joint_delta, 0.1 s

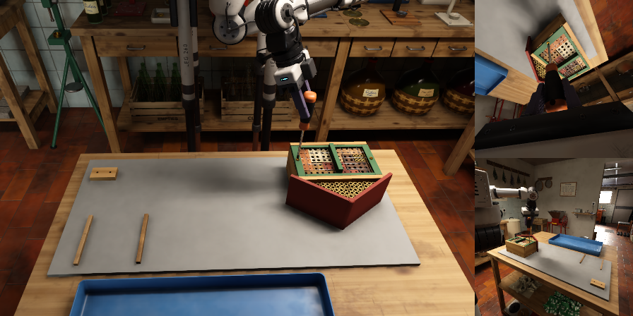R joints -81 110 73 126 89 100 71, 633 164 276, 20 40 -90, -89 46 1, 33. Torso joints 641. Base. Camera 1328 -45 754, -74 5 -67, 5 100 2

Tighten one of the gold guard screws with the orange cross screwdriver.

R488489495513513485543468 B500500500
